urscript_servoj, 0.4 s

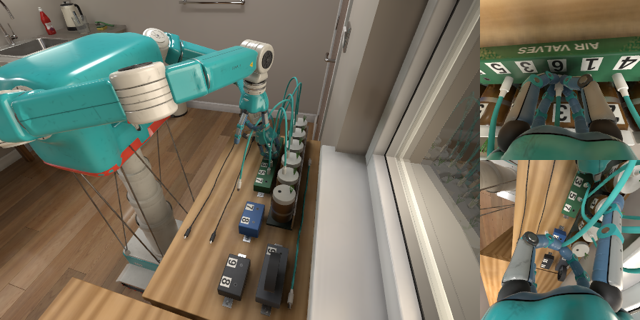R joints 104 14 -82 61 107 -87 91, 478 51 266, -3 1 -100, 91 -40 -3, 1, tips 0 -6 112, 83 0 119, 0 8 112, -75 0 122. L joints 55 46 -68 97 50 -68 15, 523 198 51, 37 -7 -93, -58 76 -29, 7, tips 0 8 122, 10 0 122, 0 -12 123, -10 0 122. Torso joints 472. Base. Camera 628 -539 672, -24 72 -66, 96 29 -4
servoj([1.8152, 0.2372, -1.4319, 1.0565, 1.8636, -1.5122, 1.5804]) # right
rq_move(253) # right
set_thumb([0.000, -0.006, 0.112]) # right
set_index([0.083, 0.000, 0.119]) # right
set_middle([0.000, 0.008, 0.112]) # right
set_ring([-0.075, 0.000, 0.122]) # right
servoj([0.9647, 0.7980, -1.1805, 1.6896, 0.8758, -1.1846, 0.2612]) # left
rq_move(241) # left
set_thumb([0.000, 0.008, 0.122]) # left
set_index([0.010, 0.000, 0.122]) # left
set_middle([0.000, -0.012, 0.123]) # left
set_ring([-0.010, 0.000, 0.122]) # left
set_torso([0.472])
set_base([0.000, 0.000, 0.0000])

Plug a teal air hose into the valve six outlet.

servoj([1.8150, 0.2375, -1.4321, 1.0574, 1.8632, -1.5116, 1.5810]) # right
rq_move(255) # right
set_thumb([0.000, 0.002, 0.106]) # right
set_index([0.085, 0.000, 0.117]) # right
set_middle([0.000, -0.005, 0.102]) # right
servoj([0.9651, 0.7980, -1.1796, 1.6892, 0.8743, -1.1839, 0.2611]) # left
rq_move(142) # left
set_thumb([0.000, 0.040, 0.124]) # left
set_index([0.041, 0.000, 0.123]) # left
set_middle([0.000, -0.041, 0.124]) # left
set_ring([-0.040, 0.000, 0.124]) # left
